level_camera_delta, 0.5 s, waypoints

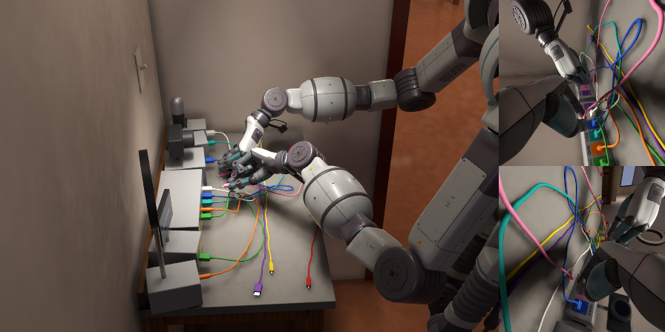R -121 1043 1519, -81 59 4, 0 7 -100, 0, tips 21 49 152, 25 66 154, 9 55 81. L -82 999 1363, -83 53 -15, 24 11 -96, 0, tips 19 -44 153, 24 -70 155, 9 -55 83. Base. Camera 1084, -2 57 82, 100 4 0

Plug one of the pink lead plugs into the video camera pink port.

R496499501505501502500t501509498i501492498m500499508 L499500498500500500500t501493498i501506498m500500500
